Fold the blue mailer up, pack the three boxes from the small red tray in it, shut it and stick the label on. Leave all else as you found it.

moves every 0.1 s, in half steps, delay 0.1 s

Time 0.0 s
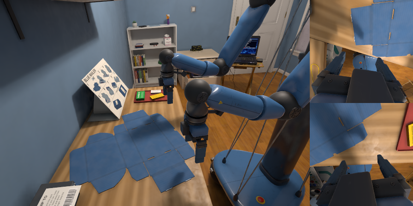C530 R509612454500600500484500599094e583578472 L526613357500600500484500599094e601578369

hold
R500494500 L500494500
R500480500e500482500 L500480500e500482500
R500466500e500464500 L500466500e500464500
R501462501e501460501 L500462500e503460500
R503474500e503472500 L503472500e503472500
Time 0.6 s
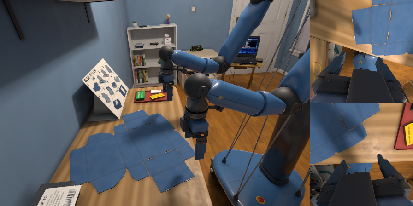C530 R509607454500600500484500599094e583574471 L525608357500600500484500599094e601575369

R501488499
R500498500
hold
hold
hold
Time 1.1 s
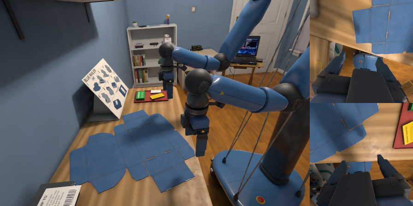C530 R509605454500600500484500599094e583570472 L526606357500600500484500599094e601571369

hold
B503500500
B508500499
B514500499
B519501499
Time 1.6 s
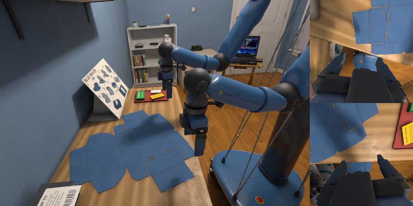C530 R508604454500600500484500599094e582570471 L524605357500600500485500599094e599571369

B523501498
B526501498
B529500498
B531500498
B532501497
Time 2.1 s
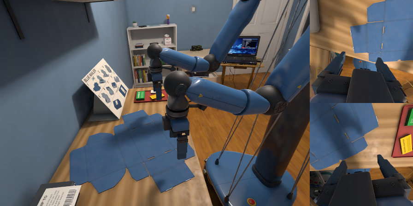C530 R494605452500600500485500599094e569570469 L509606355500600500485500599094e586571367

B532501497
B532501498
B531501498
B528501498
B524500498
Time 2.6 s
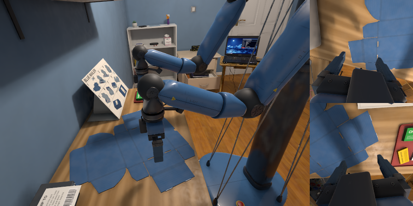C530 R476605450500600500486500599094e552570467 L491606353500600500486500599094e568571364

B520500498
B516500499
B512500499
B506500500
hold
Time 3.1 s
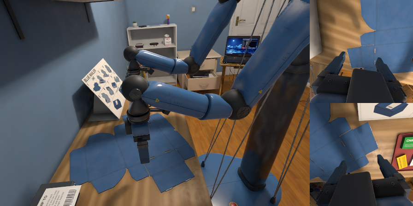C530 R467605450500600500486500599094e542570466 L481606353500600500487500599094e558571363

hold
hold
hold
hold
hold
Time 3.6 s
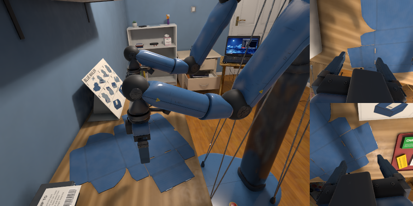C530 R468605450500600500486500599094e542570466 L482606353500600500486500599094e557571363

R499512479494484503500 L511516520500508500500
R501522458490466507500 L527532543499520501500
R502528446487450509500 L540544569497538503500
R499530441483438511500 L548546589497552503500
R496530440480432511500 L550540598497560503500
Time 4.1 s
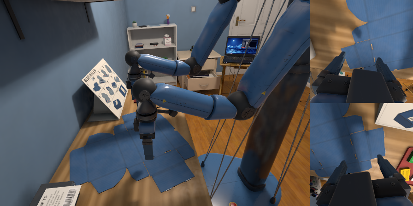C530 R467610440497600491458506590094e544571465 L488613364499600499508501600094e564574366

R498530442478430512500 L548532598497564503500
R498528445478430512500 L543528596497566503500
R500526448478430512500 L544528593496566501500
R500524448478428512500 L546530596496566501500
R500524448478430512500 L550532598497564500500
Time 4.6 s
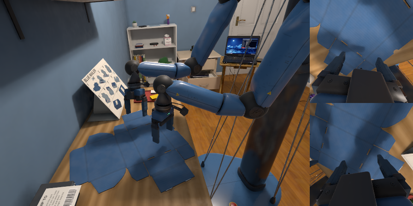C530 R467618425500595470410513542094e544571464 L501622391495600496564506576094e578579373

R499522446478430512500 L549540591497558500500
R502524446478430512500 L543550578499548501500
R503538453481432512500 L527554546500530500500
R504552463481438512500 L509550516500514500500
R502556479486454508500 L499530501
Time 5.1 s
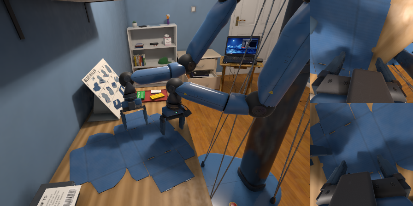C530 R468627411515589456403505475094e536565460 L511635410493600496590508542094e586580376

R502552493493474504500 L499510499
R501530501497490503500 L500500500
hold
hold
hold
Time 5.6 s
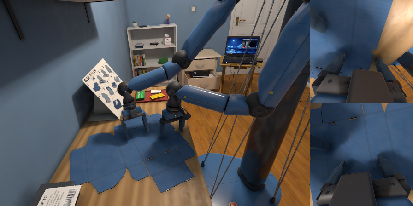C530 R468636409521586454409500459094e529560458 L511637410493600496591508541094e586581376

R500506500 L497504500
R500512500 L497508500
R501514501 L497510500
R503514503 L497510500
R506516503 L496506498
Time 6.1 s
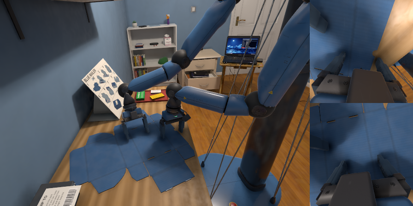C530 R468638409521586454409500459094e528559458 L510639410493600496591508541094e586580376

R507524504 L492506497
R510530507 L487506495500500500500
R512536507 L482506492
R512538507 L482506492
L482506492
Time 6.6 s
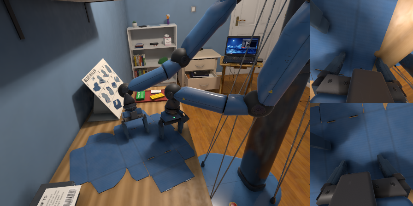C530 R468638409521586454409500459093e526557458 L509639409494600497591507541094e584580376

L479504492
R512538507503498500500 L479504492
L479504492
hold
hold
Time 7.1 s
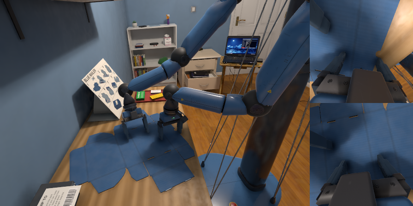C530 R468638409521586453409500459093e526557458 L508640409495600498591505541094e582580377

L480498491
R514540509 L482490489
L482482492
R515542508 L483480494
L480476494
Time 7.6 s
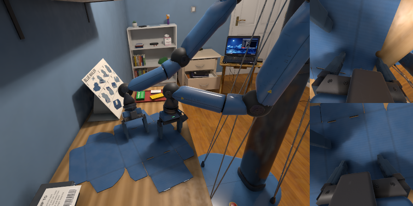C530 R468638410520586453408500460093e526557458 L508637408495600498591506541094e583580377

L478470491
L472464488
L465462486
L457462483
L448466477
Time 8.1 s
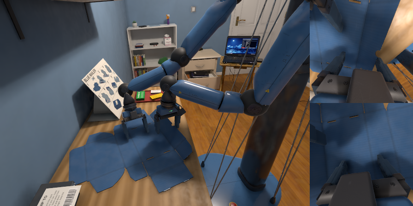C530 R468638410520586453408500460093e526557458 L504628407494600497591506541094e580579377

L441476473
L437488468
L436502464
L440516463
L449530463
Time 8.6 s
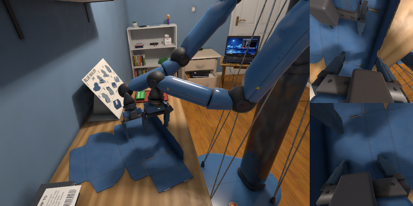C530 R468638410520586453408500460093e526557458 L490621401494600498591506542094e569576378

L460538466
L474544469
L484544477
L496534484
hold
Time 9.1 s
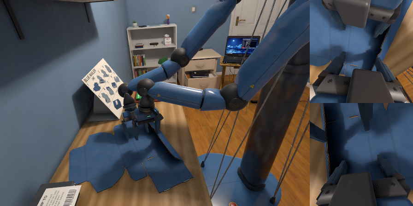C530 R468638410520586453408500460093e526557458 L481627395493600498590507542094e562573378

L499512496
hold
hold
R513536505 L513480493496502504500
R510530505 L534452487494502508500
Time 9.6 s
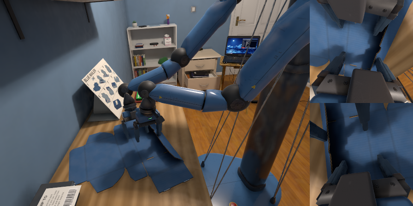C530 R468638410520586453408500460093e526557458 L484626394492600496591509541094e565574377

R507524504 L560450482494500511500
R507520504 L584466482494500511494
R506520503 L601486482495500510500
L608498484496500507490
L611504484496500507500
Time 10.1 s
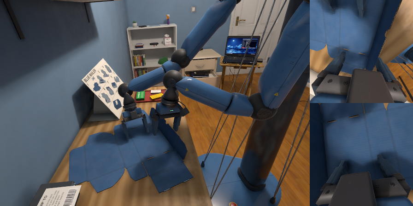C530 R468638410520586454408500460093e527558458 L505618390483598492589519540089e585581373

L611506484496500507497
L610510482497500506500
L603518478
L568552470505500487500
L528584463511502473500
